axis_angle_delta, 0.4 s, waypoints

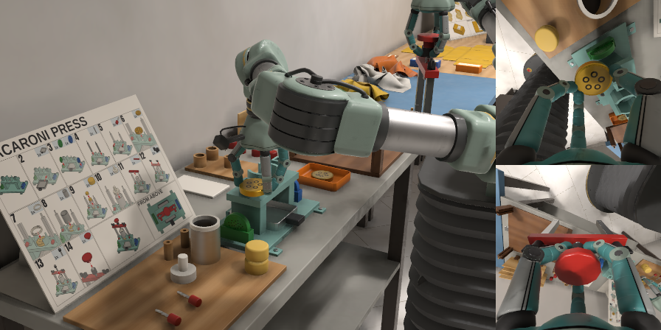R 275 -296 337, 0 0 -100, 24 97 0, 20, tips 0 -19 146, 16 8 145, -16 8 145. L 494 170 146, -1 -9 -100, 99 -12 0, 36, tips 0 58 147, 5 -7 146, -11 -6 146. Base. Camera 102 1189 620, 36 -86 -37, -92 -39 0

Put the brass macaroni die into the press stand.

right position: 0.0 -0.1 0.2; rotation: 0.86 -0.51 -0.05 0.1; gripper: 3.5; thumb: 0.1 3.8 -2.8; index: -3.9 -2.8 -4.2; middle: 3.6 -2.5 -3.5
left position: 2.3 -11.1 1.3; rotation: -1.00 0.05 -0.01 4.2; gripper: 2.1; thumb: 0.0 -1.9 -0.1; index: -0.2 1.3 -0.4; middle: 0.0 0.9 -0.2
base: 0.0 0.0 0.0
